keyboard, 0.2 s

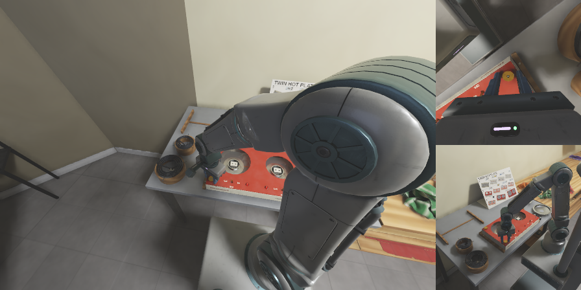R -27 554 305, 0 100 0, -77 0 64, 35. Base. Camera 633, 0 75 66, 100 0 0

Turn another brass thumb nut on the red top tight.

> r1 q24
